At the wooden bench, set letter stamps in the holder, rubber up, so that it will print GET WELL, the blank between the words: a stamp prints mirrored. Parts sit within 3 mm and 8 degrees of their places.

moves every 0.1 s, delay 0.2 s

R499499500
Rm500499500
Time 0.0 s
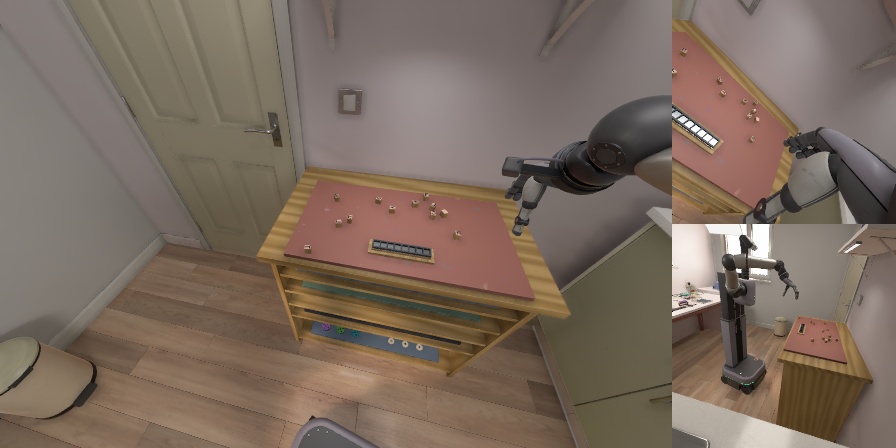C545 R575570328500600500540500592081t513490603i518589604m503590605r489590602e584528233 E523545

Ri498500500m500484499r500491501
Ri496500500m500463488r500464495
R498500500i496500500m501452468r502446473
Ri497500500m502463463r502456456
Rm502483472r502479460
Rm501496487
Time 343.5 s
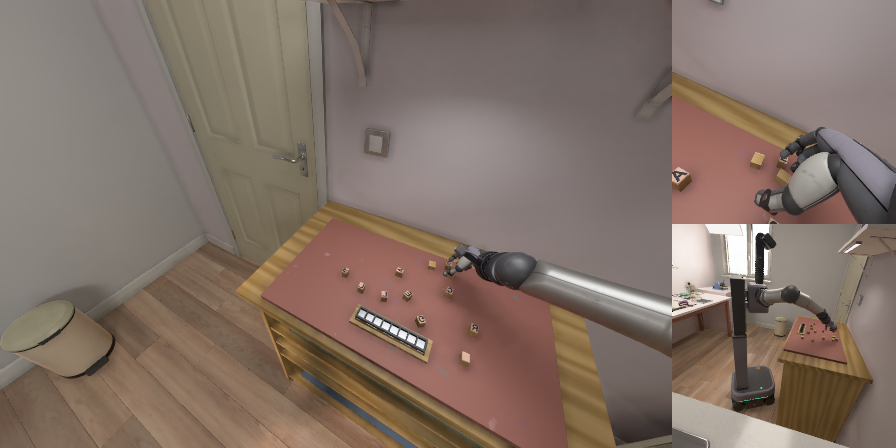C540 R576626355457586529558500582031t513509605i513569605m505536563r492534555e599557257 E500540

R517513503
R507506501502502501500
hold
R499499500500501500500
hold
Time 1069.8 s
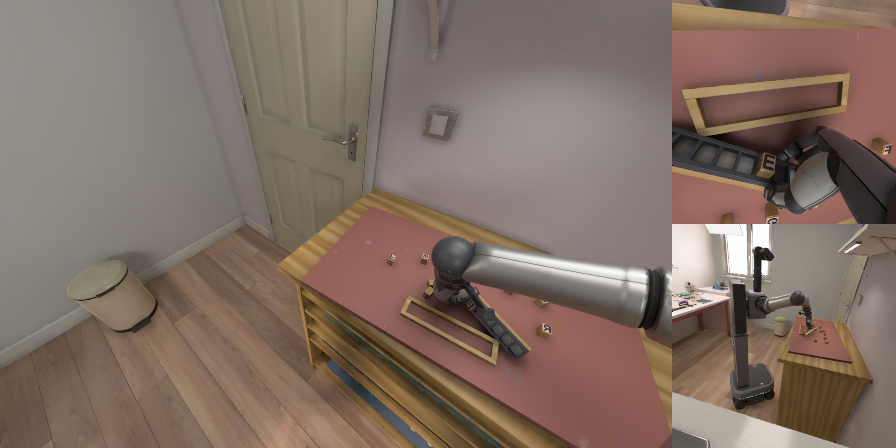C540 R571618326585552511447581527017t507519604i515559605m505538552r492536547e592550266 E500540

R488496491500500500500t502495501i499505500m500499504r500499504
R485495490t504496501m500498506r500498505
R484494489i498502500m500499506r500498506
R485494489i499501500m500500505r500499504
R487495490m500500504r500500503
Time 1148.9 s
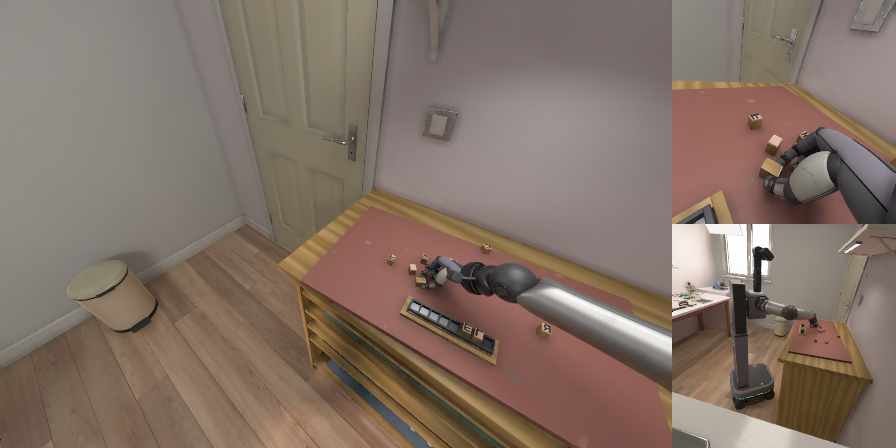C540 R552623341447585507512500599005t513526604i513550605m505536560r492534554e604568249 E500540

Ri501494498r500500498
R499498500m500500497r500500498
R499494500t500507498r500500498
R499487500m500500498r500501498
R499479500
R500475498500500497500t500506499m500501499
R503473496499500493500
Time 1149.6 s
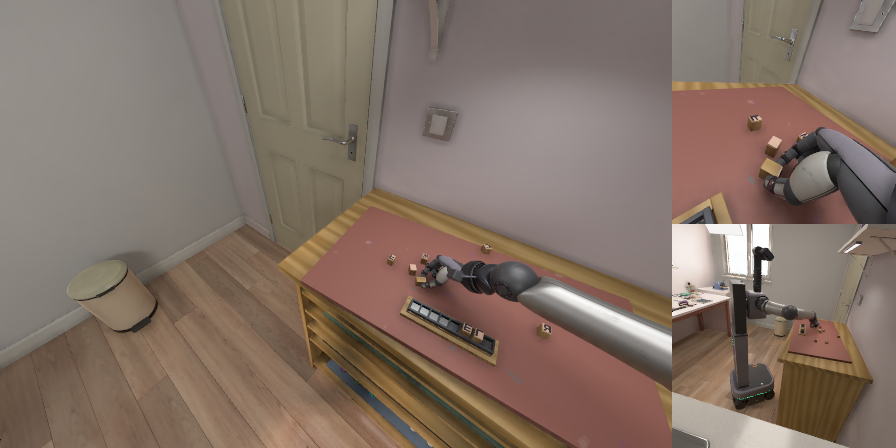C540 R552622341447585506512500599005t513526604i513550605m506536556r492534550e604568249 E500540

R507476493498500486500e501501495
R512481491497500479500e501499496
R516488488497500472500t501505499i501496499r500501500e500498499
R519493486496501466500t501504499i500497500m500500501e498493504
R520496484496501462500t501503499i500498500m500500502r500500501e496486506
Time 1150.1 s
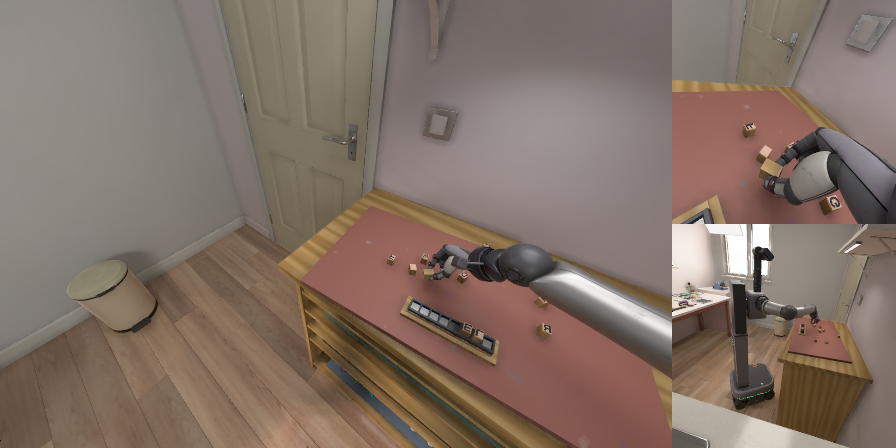C540 R554612339459591505512500599006t513526605i513550605m506537555r492535549e604568247 E500540

R522498483495501460500t501502499m500499503r500499502e495480507
R522500483495501459500m500499503r500499503e493476510
R522505483495501460500t500501500i500498499m500500503
R521509484495501462500r500500502
R519514485495501465500m500500502
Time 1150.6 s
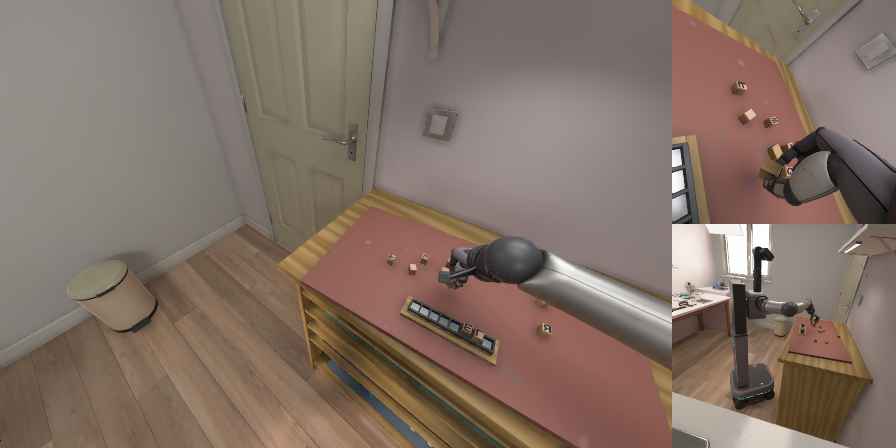C540 R565611332511599498513500599006t513525604i513551606m506536557r492535551e602562249 E500540

R516515488496501471500r500500501
R512514490497500478500t500503499
R507510494498500485500i501497499
R503506496m500500499
Rt500504499i501495499r500500499
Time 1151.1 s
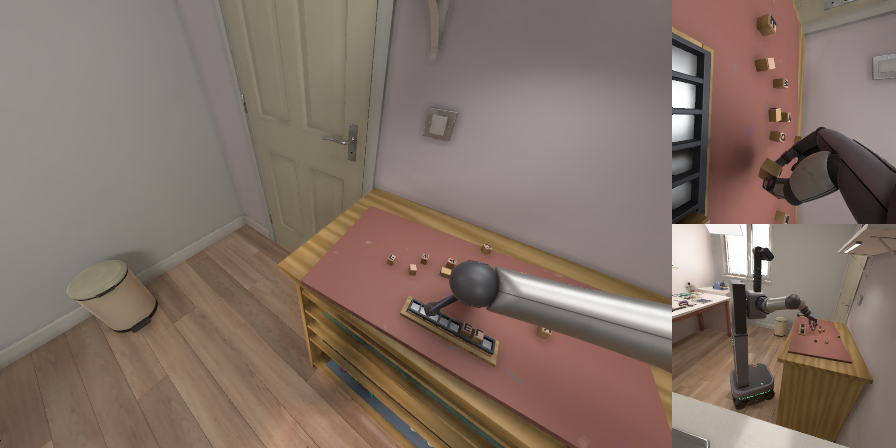C540 R575616326555583492514500599006t513525605i513551605m506536560r492534553e598554256 E500540

Rt500507498i500494498m500500498r500500498
Ri500493498m500500497
R499499500r500500498
Rm500500497r500500498
R499502500r500500498
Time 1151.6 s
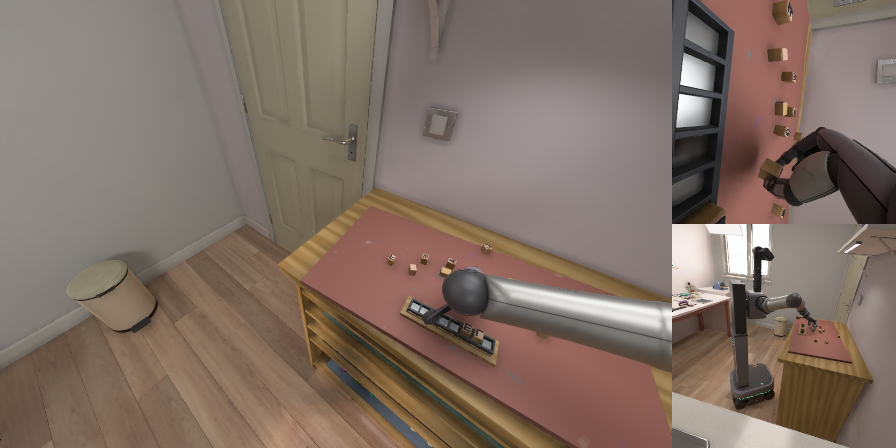C540 R576618325561579491514500599005t513526604i513550605m506536558r492534551e597553258 E500540

R499505500500500499500m500501498r500501498
R499507500
R499507500
R499507500500500499500
R499507500
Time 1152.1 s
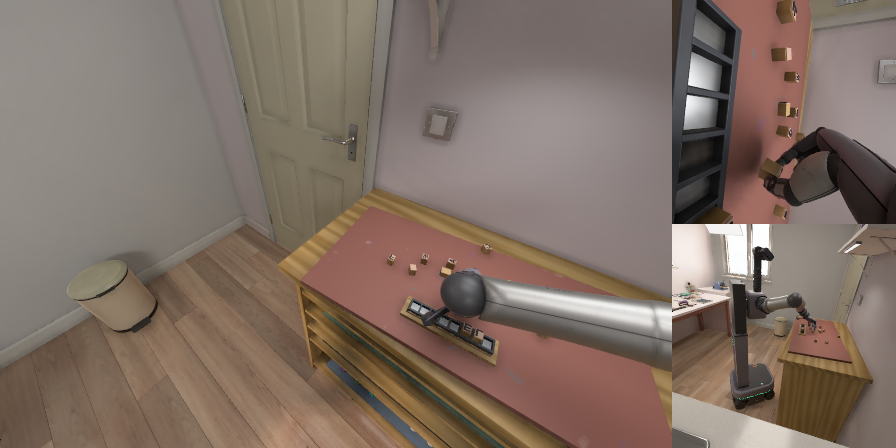C540 R576619325562578491514500599005t513526604i513550605m506537555r492535549e596552259 E500540

R497506500
R496504500
R495502500
R495502500
hold
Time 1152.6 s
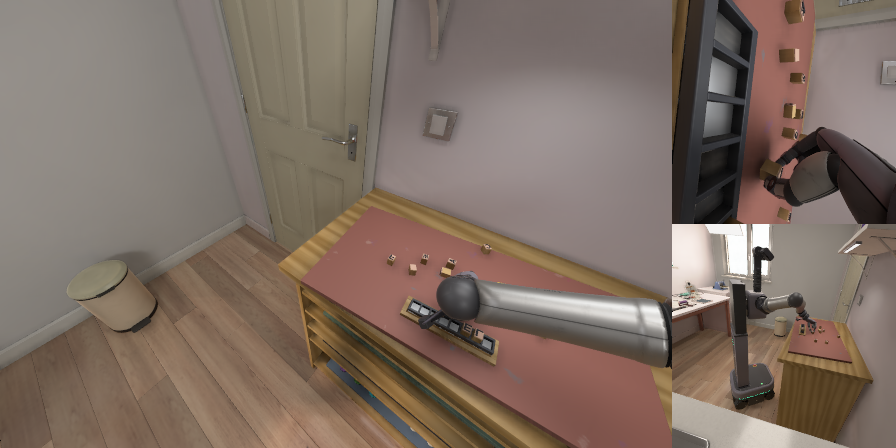C540 R575622326562578491514500599006t513526604i513550605m506538555r492535549e595552261 E500540

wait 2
R499500500t501505499i501496499
Rt500502500i500499500
Rt500499500i500501500
Rt500498500i500502500
Rt500497500i500503500
Rt501496500i500504500
R499496500t500488500i499513500m500499503r500499503
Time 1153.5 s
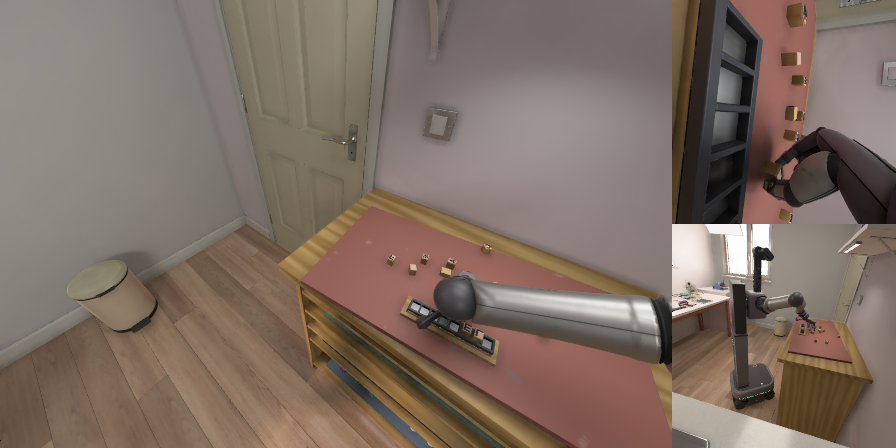C540 R574622326562578491514500599008t512524604i513552605m506538555r492535549e595552263 E500540

R499493500t500481500i499521500m500499504r500499504
R499488500t500484500i500518500m500500505r500499505
R499484499m499500505r500499504
R500482499499498504500
R501481499497495509500r500500502e515513474
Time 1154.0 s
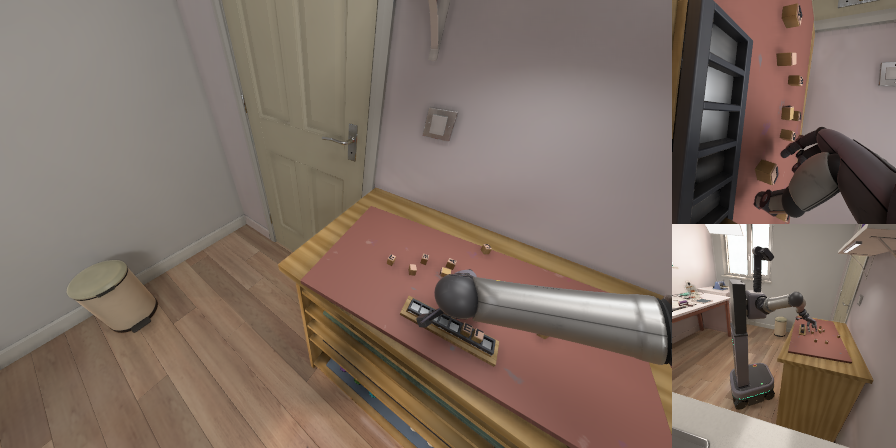C540 R574620326562578491514500599036t512506605i512573606m506537559r492534553e595551262 E500540

R502483499494489517500m500500501e524535463
R502486500490483525500e527557460
R502491500485477531500e523564464
R504495501481471533500
R504498501479464531500
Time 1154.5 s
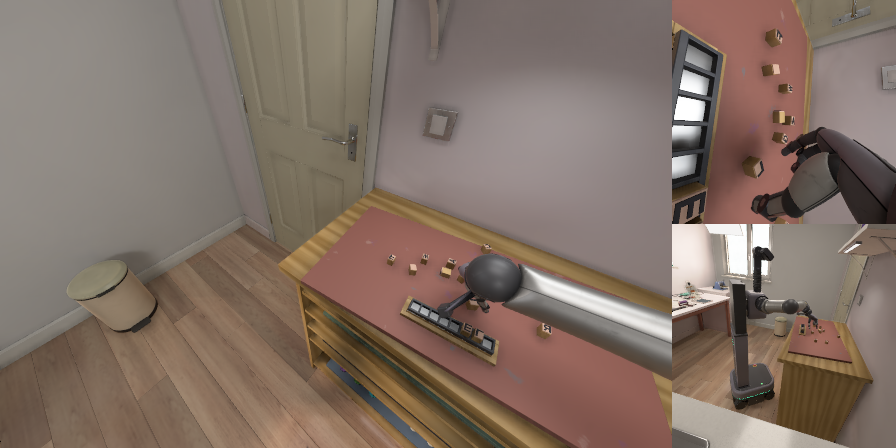C540 R574614326545589491500510599039t513504604i513574605m505537562r492534555e602560250 E500540

R502498501480458528500
R500497501485454522500
R500496501491451518500
R500498500498451514500
R500499499504452513500
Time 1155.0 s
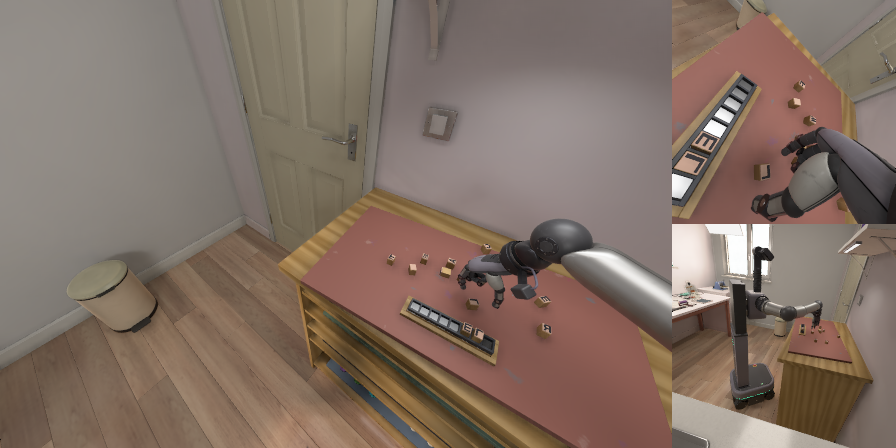C540 R575613325515597479442526577039t513504604i513574605m505537562r492534555e604569246 E500540

R500500498509456513500
R500500497511461513500
R500500498510470511500
R500501498508479508500
R499500499504487505500
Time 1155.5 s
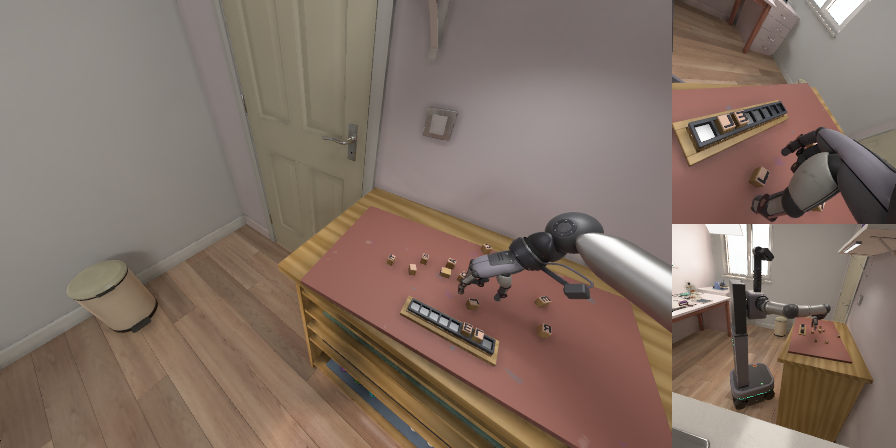C540 R575613325506600494404507526039t513504604i513574605m505537562r492534555e603567251 E500540

hold
hold
hold
hold
R500506500500501500500t500504500i500496500
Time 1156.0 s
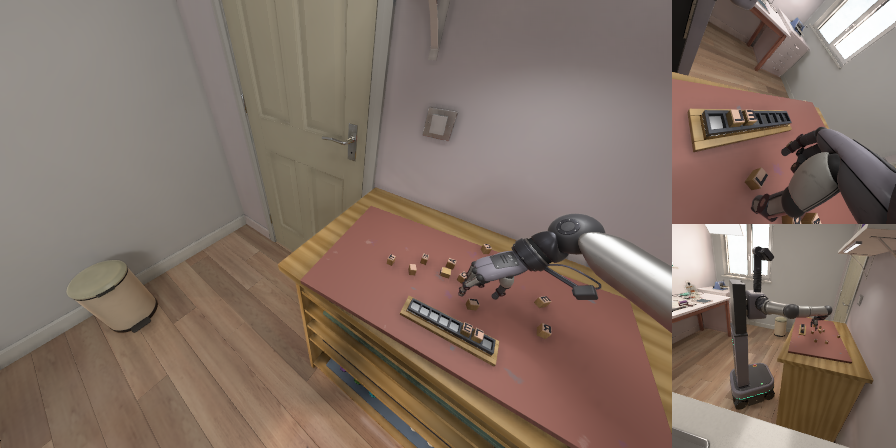C540 R575614325500600500401500511039t513504604i513574605m505537562r492534555e603567252 E500540

R500512500500502500500t500512500i500488500
R499517499t500512500
R499517499t500511500i500488500
R499514499501501500500t500509500i500489500
R499511500t500508500i500495500
Rt500505500i500496500
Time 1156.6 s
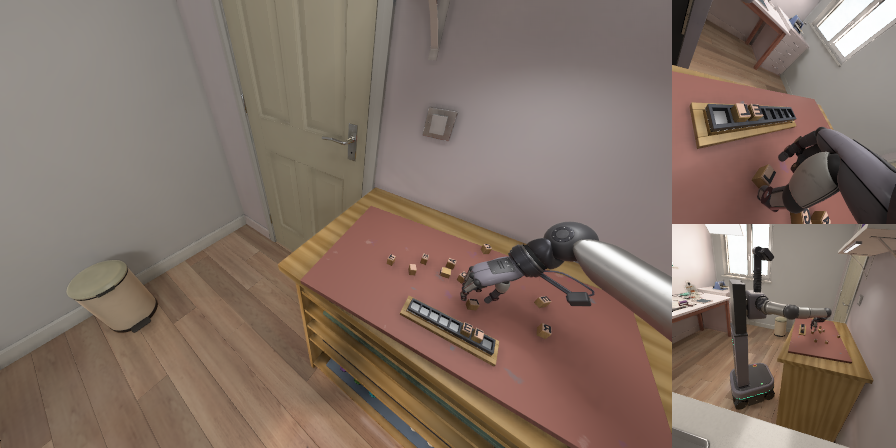C540 R575618325500600499401500513022t513515604i513563606m505537562r492534555e603568252 E500540

Rt500503499i500494498r500500499
Rt500502500i500497500r500499500
Ri500497499
Rt501506499i501495499m500500498r500500498
Rm500500497
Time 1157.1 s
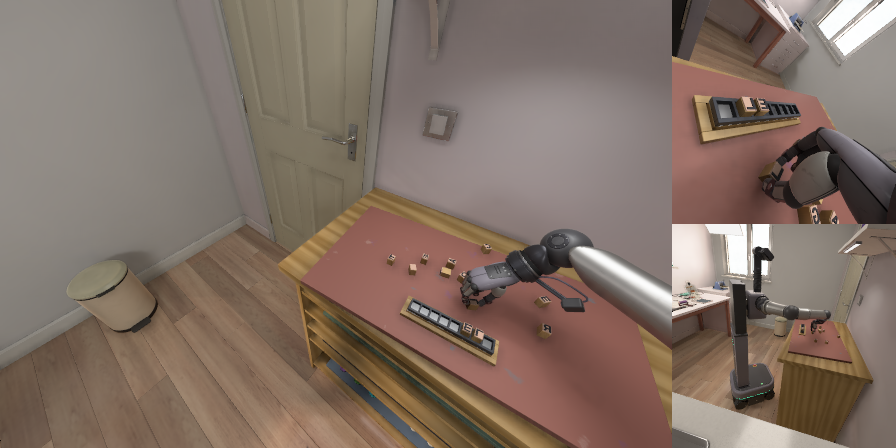C540 R575621325500600500401500514010t513522604i513554605m505537562r492534555e603569252 E500540

Rt500507499i500494499
Rt500506499i500494499m500500497r500500498
R499497500r500500498
R499491500m500500497r500500498
R499484498500497499500t500504499i501496499r500500498
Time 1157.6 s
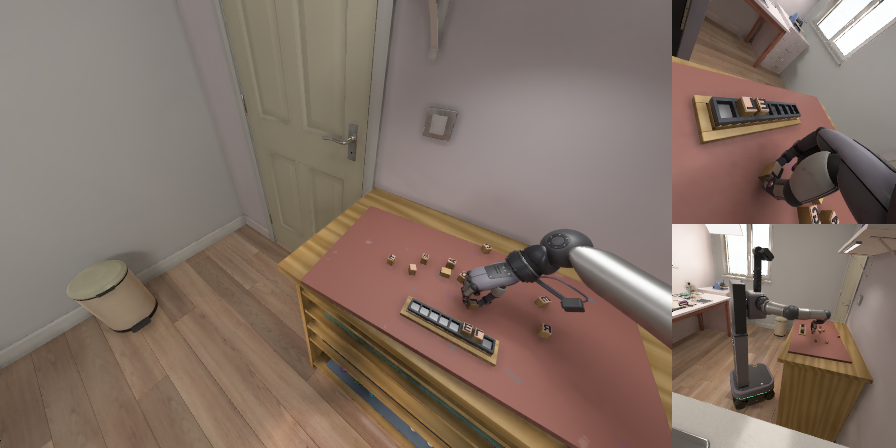C540 R575621325500600500401500514008t513524604i513553605m505537559r492534553e603569252 E500540

R498477494501492498500t500503499i501497499r500501499
R497473486502482497500m500500501
R496472477505470496500t500502499i500498499m500500502r500500501
R495477468507459495500t500502500r500500502
R494485461509451494500t500504499i500496499
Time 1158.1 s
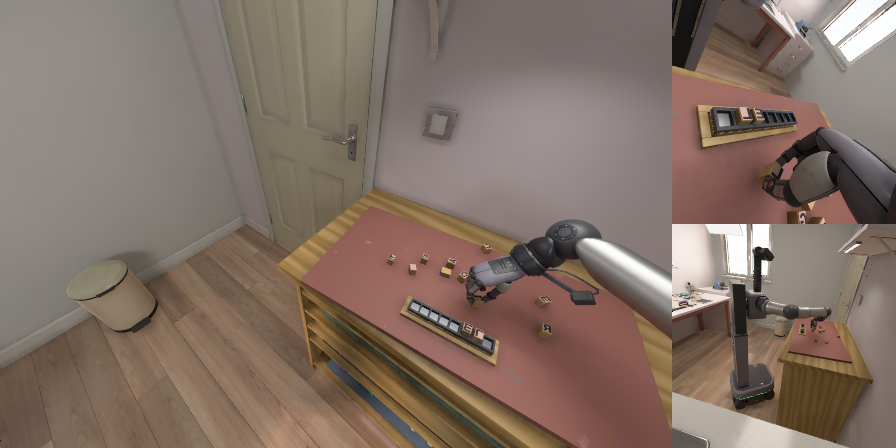C540 R575615323501600501400501505009t513524604i513553605m505537556r492535550e603567251 E500540

R494494459510447495500t501507499i501494499r500501500
R495500459511447497500i501493498m500500498r500501498
R496503464510453498500
R496504471508462499500t500505499i500495499r500500498
R497503481505474500500t500504499i500497499
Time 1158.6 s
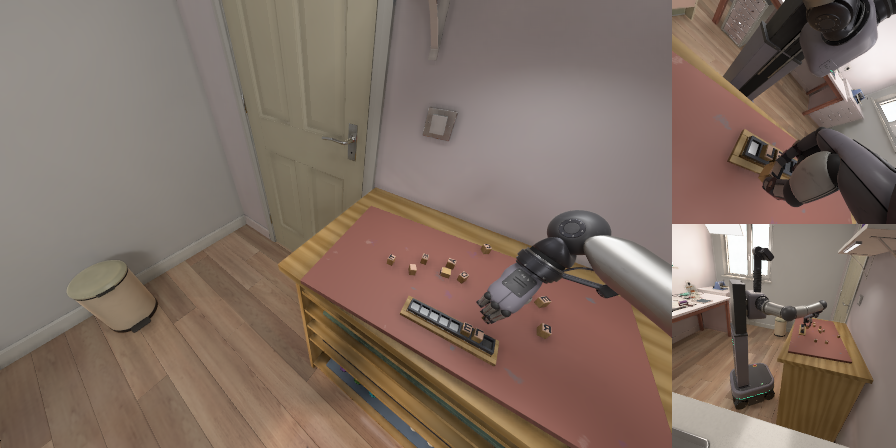C540 R573609309502599517419512443008t513524604i513553605m505537558r492535551e604570247 E500540

R498502490502486500500t500503499i500498500m500500501r500499500
Rr500499501
Rt500502500i500498500m500500502r500499502
Rt500501500m500500502r500500502
Rm500500502r500500502
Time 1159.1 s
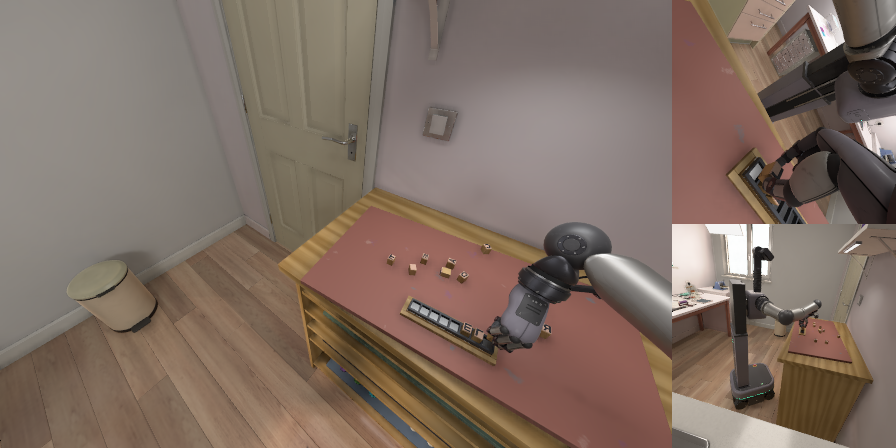C540 R572610301495597524445517418009t513524604i513553605m505537557r492535550e605575243 E500540

Rm500500502r500500502
R499503500498499501500i500498499m500500502
R499507500497499503500
R499510500r500500501
R499510500i500499500m500500501
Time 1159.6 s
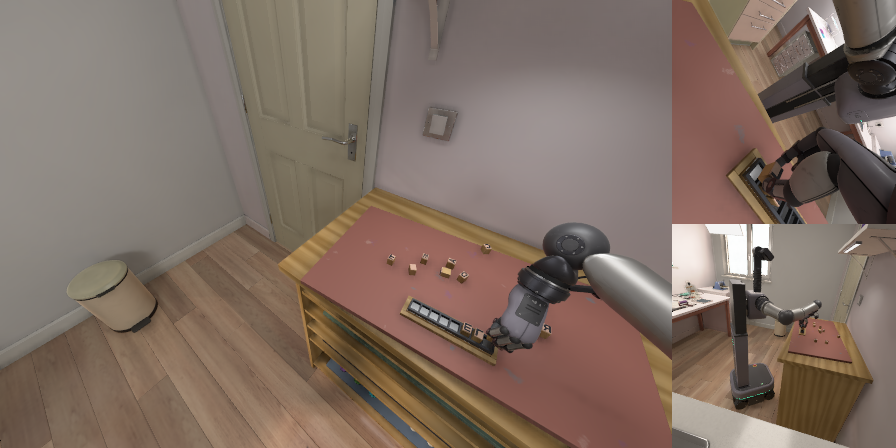C540 R572611301495597523445516418009t513523605i513553605m505536560r492534553e605575243 E500540

R499508500
R499506499
R498504499499500499500
R498502498498500497500t499501500
R496502499496501491500
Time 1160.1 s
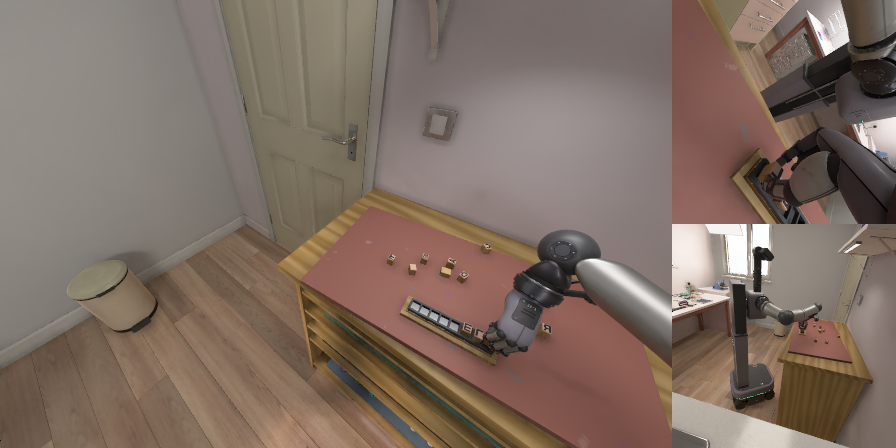C540 R572615301492597521445514417009t513523605i513554606m505536561r492534554e605575243 E500540

R495502500495503487500
R495502502496503487500
R496502501498502490500
Rt500502499
R498501500
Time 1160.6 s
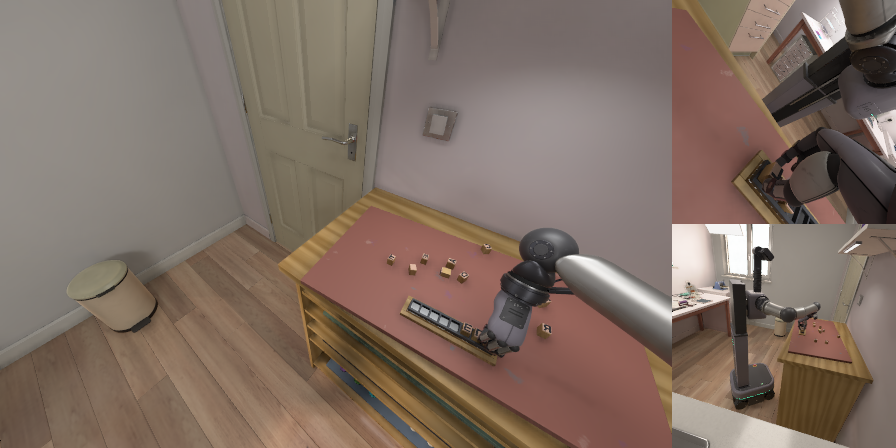C540 R571616301506599516445516418010t512523605i513554606m505536561r492534554e605571246 E500540

R499500500500500499500r500500501
hold
Rt500501500
hold
R499500500t501506499i501494498
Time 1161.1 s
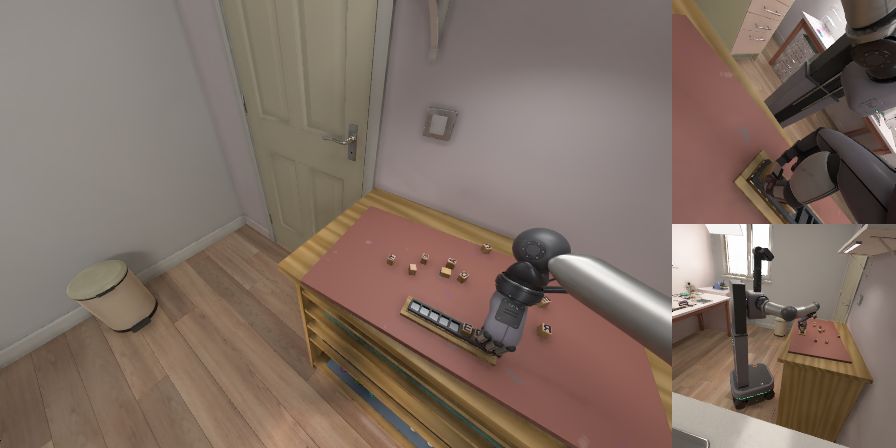C540 R571616301510598515446518418009t512523604i513554606m505536561r492534555e604570248 E500540

R499501500501501500500t501512497i502488496m500500498r500500498
R499502500t502519494i503482493m500500497
R499502499t502520493i503481493r500500498
Rt502520493m500500497r500500498
Rr500500498
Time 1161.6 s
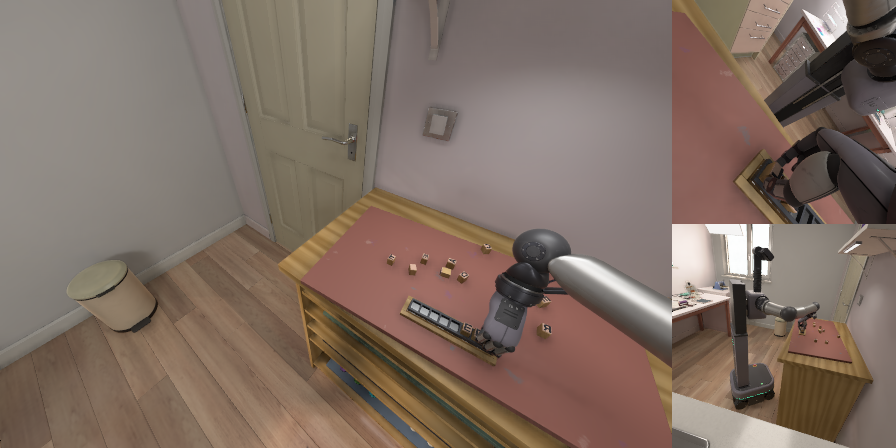C540 R571617301510598516445519419007t513524604i513551605m506536559r492534553e604570247 E500540

R499501500t502519494i503483493m500500497r500500498
Rt502517494i503485494r500500498
Rt501515495i502487495m500500498r500500498
Rt501513496i502489496m500500498r500500498
Rt501512497i501490497m500501498r500501498
hold
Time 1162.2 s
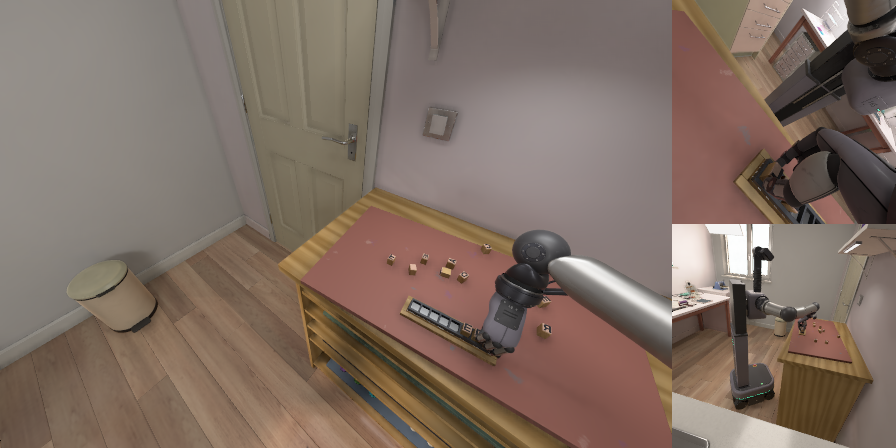C540 R571617301510598516445519419007t513524604i513551605m506536555r492534550e604570247 E500540

R499501500498500501500t501514496r500501499
R500502501496501503500r500501499
R501502502493501505500t501513497
R502502503491501507500
R502502503490500507500
R501503503491500506500
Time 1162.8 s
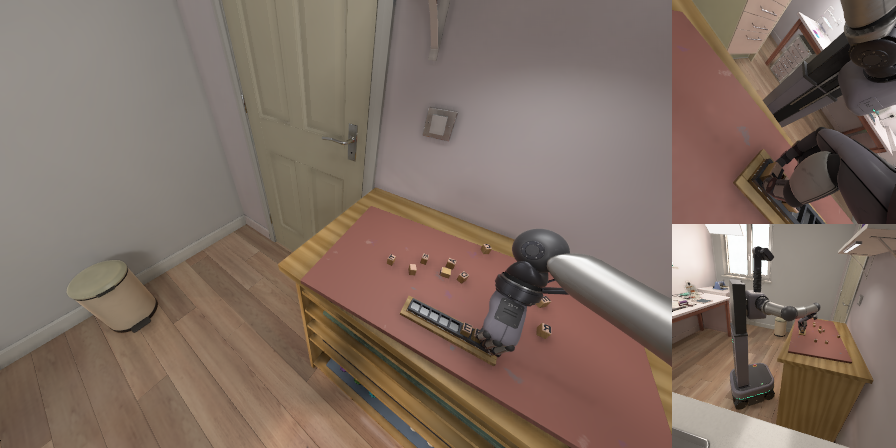C540 R571617301507599512444514418008t513524604i513551605m506537553r492536547e604569248 E500540

R500502502494500504500t501511497i501492497
R500502501
Rt501510497i501493498
R500502500499500501500t502512496i502490497
Rt502516495i502486495
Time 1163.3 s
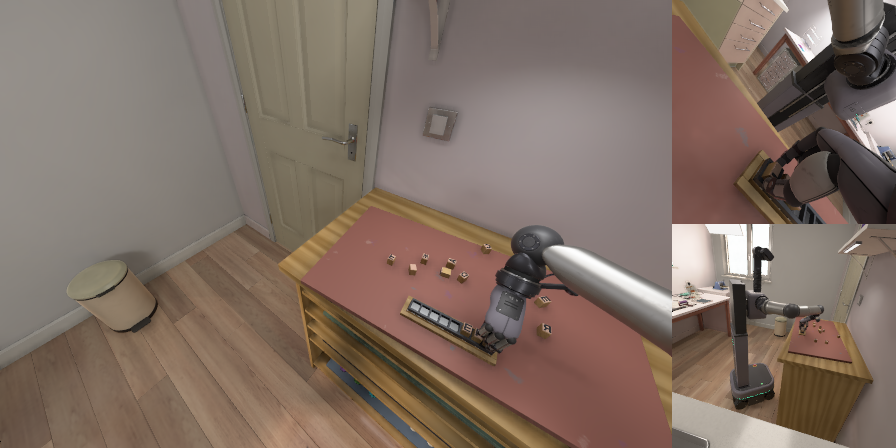C540 R572618302499600502443501418008t513524605i513551605m506537553r492536547e603566252 E500540

Rt502518494i503484494
Rt502520493i503482493
R499501500t501510497i501491497
R499501500500500499500t500499500i499500500
R499500500t500498500i500502500
Rt500497500i500503500
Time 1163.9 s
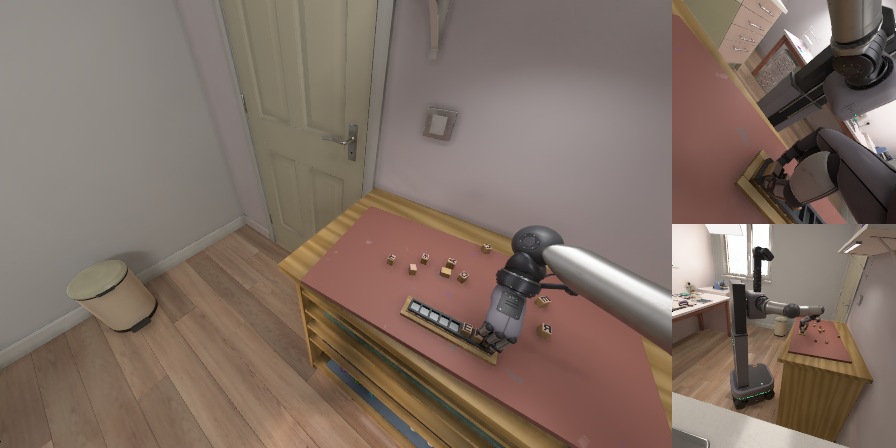C540 R572618302498600501443500418008t513524604i513552605m506537553r492536547e603566253 E500540

R499499500t500497500i500503500
hold
Rt500499500i500503500m500499502r500499502
Rm500500505r500499504
Ri500502500m500499506r500498505
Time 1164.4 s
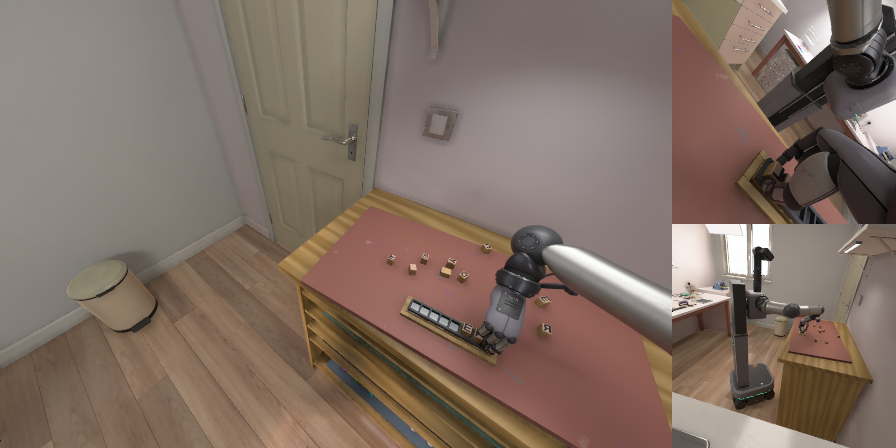C540 R572618302499600501443500418014t512520604i513556605m506537553r492536547e602566253 E500540

Rm500499506r500499505
Rm500500505r500499504
Ri500501500m500500502r500500503
Rm500500502
Rm499500501
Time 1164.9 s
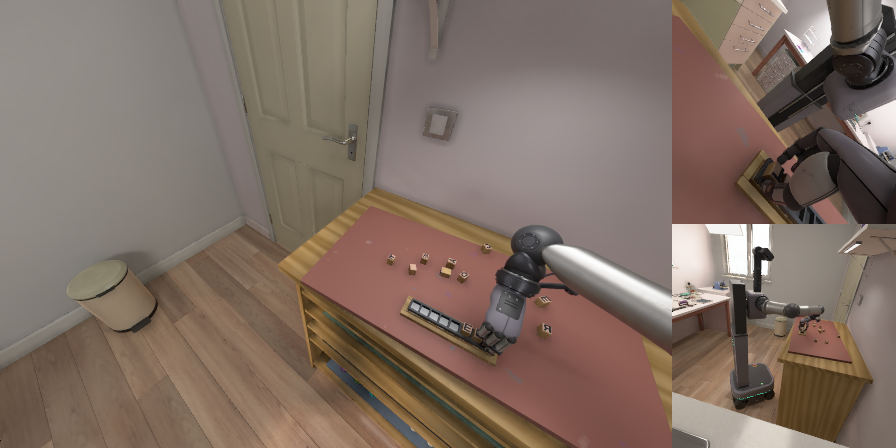C540 R572618302499600501443500418014t512520604i513558605m506536561r492534554e602566253 E500540

hold
Rt501495500i500505500
Rt500494500i499506500
Ri500505500
hold
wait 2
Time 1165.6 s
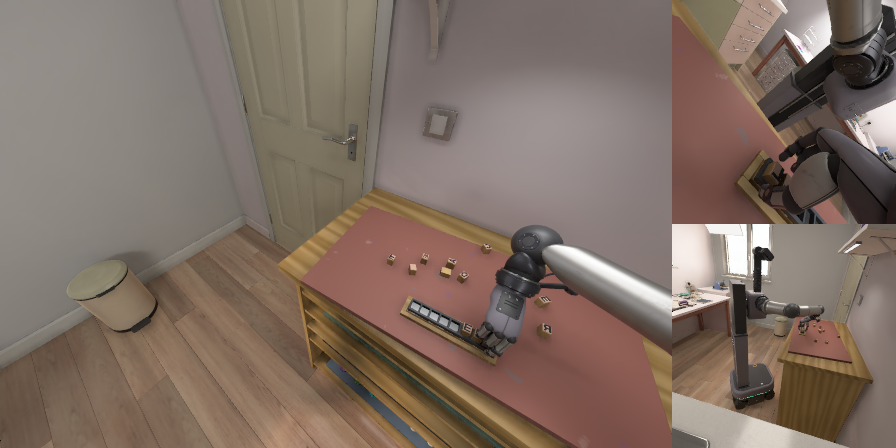C540 R572618302499600501443500418023t512515604i513564605m505536562r492534555e602566253 E500540

hold
R499497500
R499494500
R499490500
R499487500
R498485504500504500500
R496484511500508500500
R493486523500517500500
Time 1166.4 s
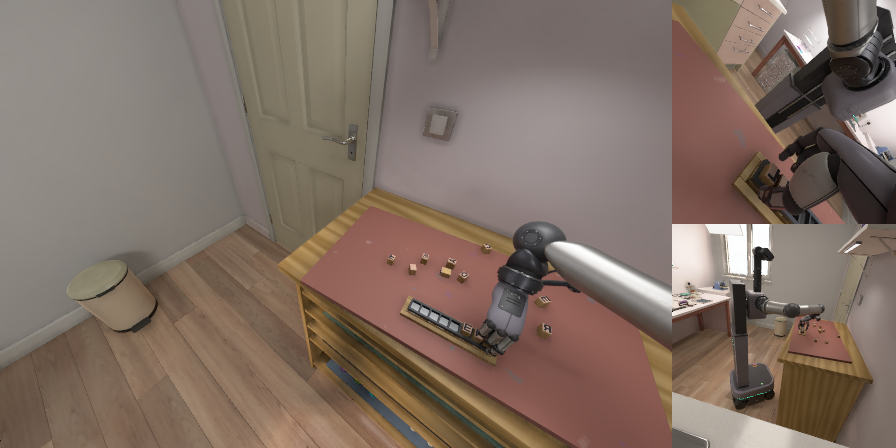C540 R572615302499600501443500418023t512514604i513564605m505536562r492534555e602566253 E500540

R490489536500526500500e492489517
R487493548500536500500
R485497557499543500500
R484498564500548500500
R483499568500551500500
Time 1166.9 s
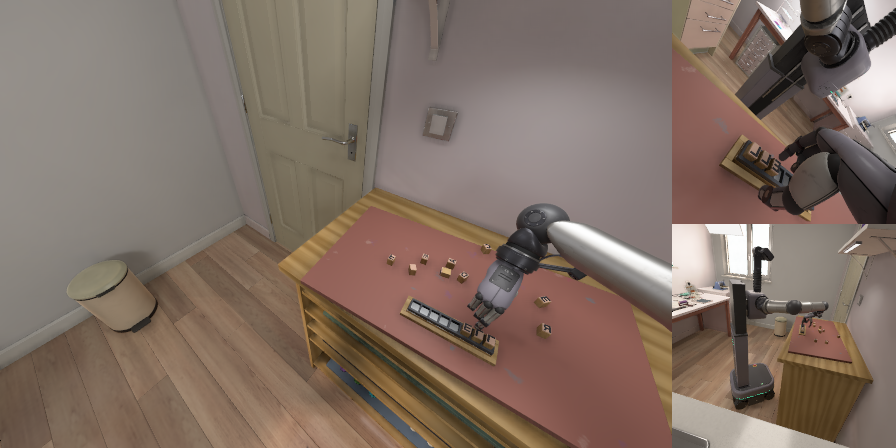C540 R569610313499600501423500436023t512514604i513565605m505536562r492534555e600561258 E500540

R482502570500552500500
R482505568500551500500
R484509564500548500500
R486511557501543500500
R489511545501535500500
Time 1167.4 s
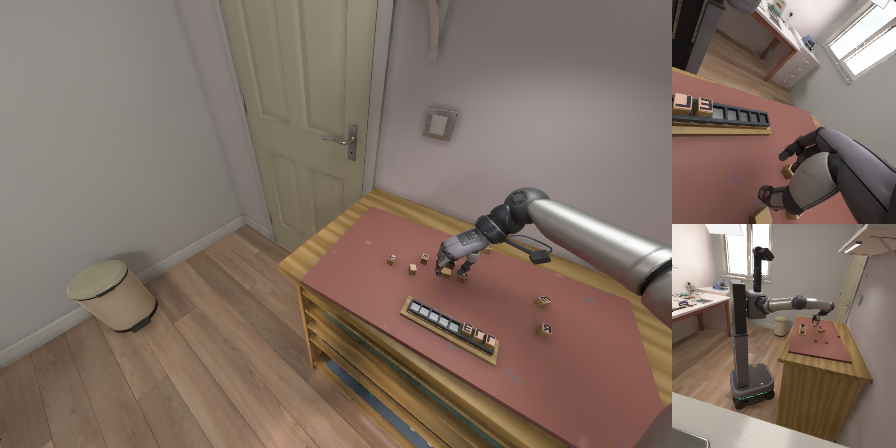C540 R562611340500600500400500503023t512514604i513565605m505536562r492534555e592557270 E500540

R491510534501526500500
R494506520501516500500
hold
hold
hold
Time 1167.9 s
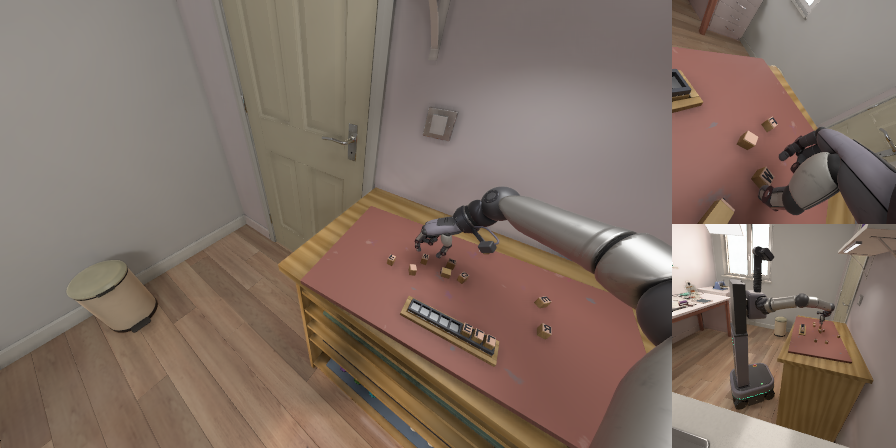C540 R558615359500600499413500548023t512514604i513565605m505536562r492534555e586555278 E500540

hold
R499505500500499500500t500508500i499494500
R499510500500498500500t500512500i500489500
R499514500i500489500
R499514500500498500500t500502500i500498500
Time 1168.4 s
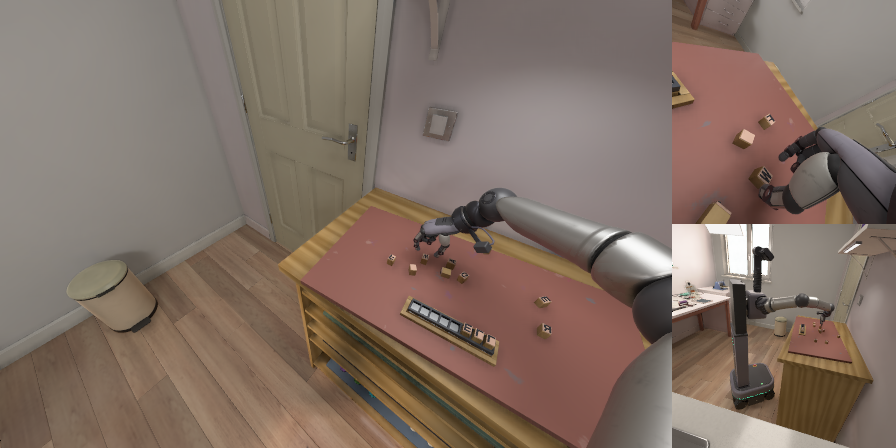C540 R558616360500600500413500550019t512518604i513562605m505536562r492534555e586556279 E500540

R499512499500498500500t501505499i501494499m500500498r500500498
R499508499t500500501i500499500m500501500r500500501
R499505499t500502499i500496499r500499500
Rt500504499i500495499m500500498r500500498
Rt501506498i501493498
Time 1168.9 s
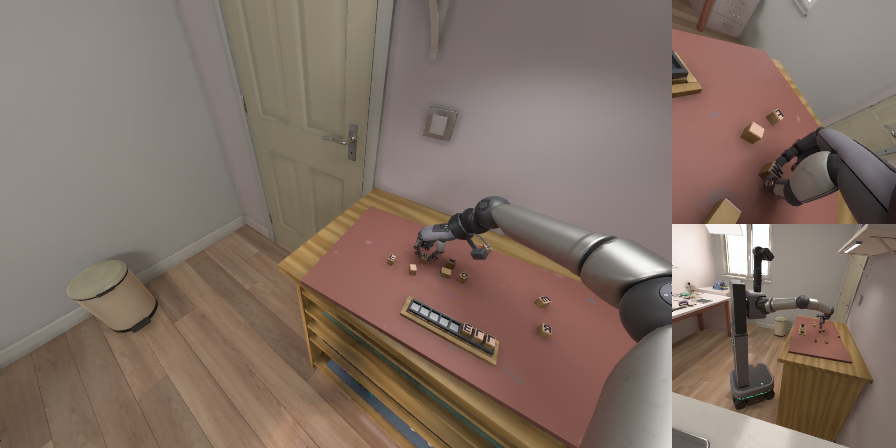C540 R558621360500600500412500548007t513526604i513553605m505536561r492534555e585558280 E500540

Ri501494499
Rm500500497r500500498
Rr500500498
Rr500500498
Rm500500497r500500498
R499498500
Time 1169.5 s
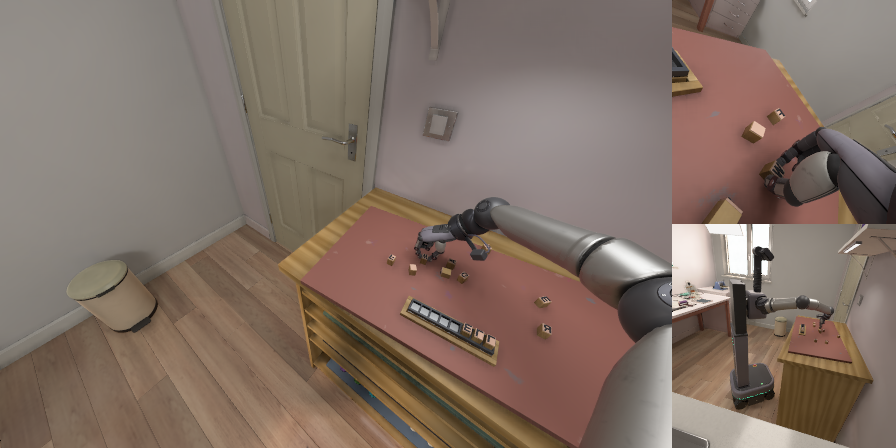C540 R558622360500600500412500548005t513527604i513551605m505537557r492534551e585558280 E500540

R499494500
R499490499m500501499r500501499
R499485499
R500482496500502499500
R501481490500506499500
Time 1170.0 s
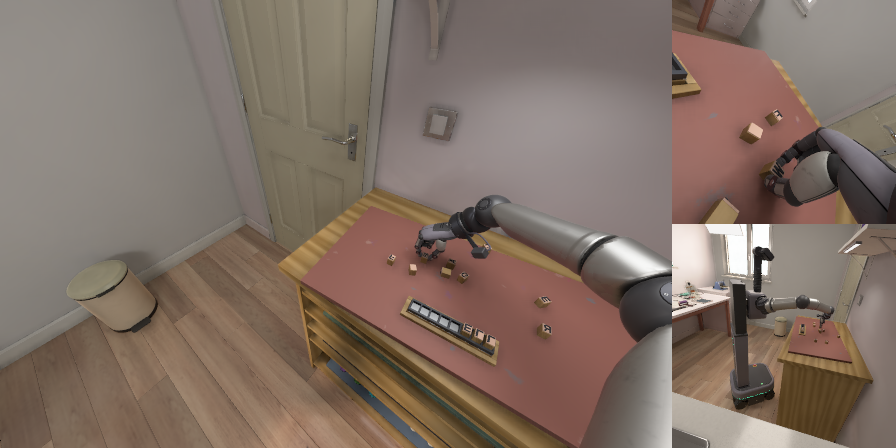C540 R558620360500600500412500548005t513527604i513551605m505537554r492535549e585558280 E500540

R504483481500512499500
R506487471500518500500e522487461
R507493463500523500500
R508501458500526500500
R507508457500527500500
